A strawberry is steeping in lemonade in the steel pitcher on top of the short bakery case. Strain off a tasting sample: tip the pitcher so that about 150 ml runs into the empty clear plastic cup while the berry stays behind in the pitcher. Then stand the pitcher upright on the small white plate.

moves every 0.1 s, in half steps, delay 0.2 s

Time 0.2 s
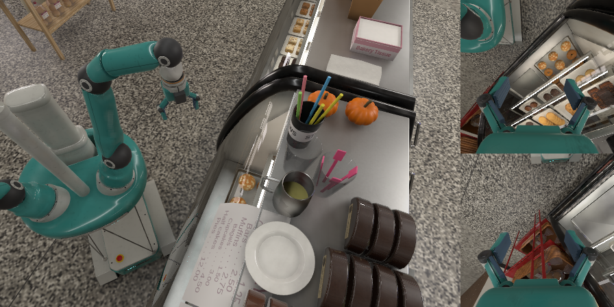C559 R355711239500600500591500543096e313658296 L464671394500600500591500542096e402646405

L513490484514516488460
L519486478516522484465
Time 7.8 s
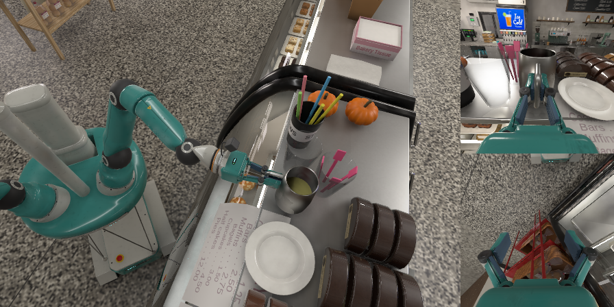C559 R356711238500600500591500543096e313658296 L533649323594500466466500406008e426649392

hold
hold
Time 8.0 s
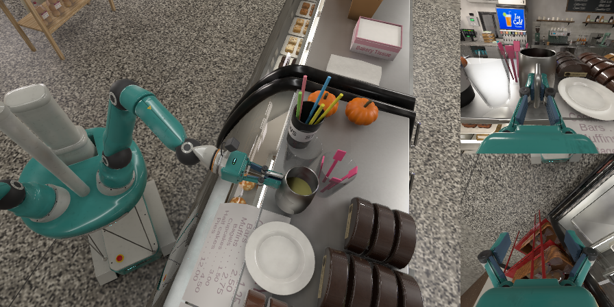C559 R356711238500600500591500543096e313658296 L533649323594500466466500406008e426649392

hold
L496488505494500499500
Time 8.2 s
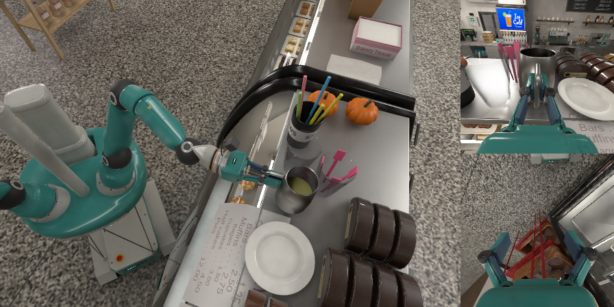C559 R356711238500600500591500543096e313658296 L533649323594501466466500406008e426649392

L495480506488500501500
L488468508481500504500
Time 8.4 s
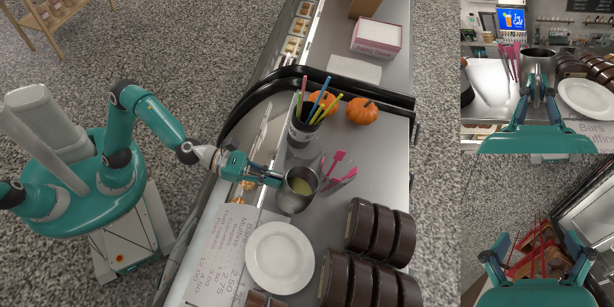C559 R356711238500600500591500543096e313658296 L533649323594500466466500406008e426649392

L485460510476500507500
L485454513470500509500
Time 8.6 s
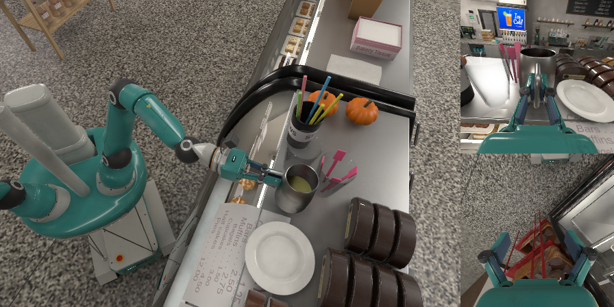C559 R356711238500600500591500543096e313658296 L532648323594500466466496406008e426649393

L487452514465500509500
L496454515462500509500
